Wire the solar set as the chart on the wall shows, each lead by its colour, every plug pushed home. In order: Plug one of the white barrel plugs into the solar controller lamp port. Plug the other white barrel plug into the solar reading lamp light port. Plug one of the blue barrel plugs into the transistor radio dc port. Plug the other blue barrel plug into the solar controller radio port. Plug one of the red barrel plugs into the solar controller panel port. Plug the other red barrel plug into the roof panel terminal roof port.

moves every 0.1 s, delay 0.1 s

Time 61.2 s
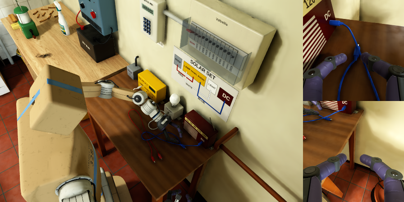C549 R536758345544553572585502447022t500480646i500519647e469740258 L539777429572545447441500419014t500517645i500486645e434736479

L498515507491499488500t500503501i500495502
L498516504493499490500
L499513499496500494500t500505502
L501506493498500497500
L502501491
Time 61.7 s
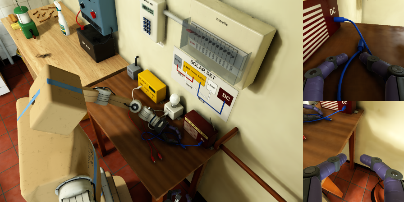C549 R536758345544553572585502447022t500480646i500519646e470739258 L539784430578528444442500419022t500520646i500481646e431743474

L502499490
L503499490
L505499490
L506499490
L506499491
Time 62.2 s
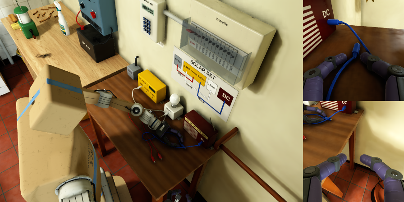C549 R536758345544553572585502447022t500480646i500519646e470740258 L541784425578527444442500419022t500520646i500481646e434743470

L504500493
L502500497
L500501498
hold
hold
